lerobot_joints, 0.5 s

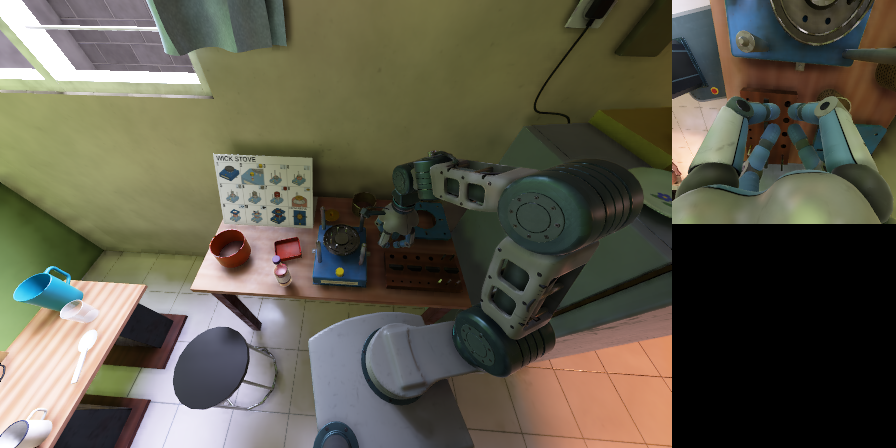R joints 91 -102 12 117 0 51 66, 386 -104 155, 0 0 -100, 57 -82 0, 23, tips 0 -21 157, 21 0 157, 0 21 157, -21 0 157. Torso joints 483. Base. Head -11 52. Camera 13 148 771, 60 -12 -79, -19 -98 0
{"j1.pos": 91.4, "j2.pos": -102.1, "j3.pos": 11.7, "j4.pos": 117.1, "j5.pos": 0.2, "j6.pos": 50.9, "j7.pos": 65.8, "grip.pos": 14, "thumb_x.pos": 0.0, "thumb_y.pos": -20.9, "thumb_z.pos": 157.3, "index_x.pos": 20.7, "index_y.pos": 0.0, "index_z.pos": 157.1, "middle_x.pos": 0.0, "middle_y.pos": 20.7, "middle_z.pos": 157.3, "ring_x.pos": -20.6, "ring_y.pos": 0.0, "ring_z.pos": 157.3, "t1.pos": 483.4, "forward.pos": 0.0, "left.pos": 0.0, "turn_left.pos": 0.0, "pan.pos": -11.0, "tilt.pos": 52.3}

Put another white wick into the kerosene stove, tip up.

{"j1.pos": 104.3, "j2.pos": -96.6, "j3.pos": 6.6, "j4.pos": 130.6, "j5.pos": 0.3, "j6.pos": 42.7, "j7.pos": 50.3, "grip.pos": 14, "thumb_x.pos": 0.0, "thumb_y.pos": -21.1, "thumb_z.pos": 157.2, "index_x.pos": 20.9, "index_y.pos": 0.0, "index_z.pos": 157.3, "middle_x.pos": 0.0, "middle_y.pos": 20.4, "middle_z.pos": 157.3, "ring_x.pos": -20.4, "ring_y.pos": 0.0, "ring_z.pos": 157.3, "t1.pos": 482.6, "forward.pos": 0.0, "left.pos": 0.0, "turn_left.pos": 0.0, "pan.pos": -10.9, "tilt.pos": 52.2}
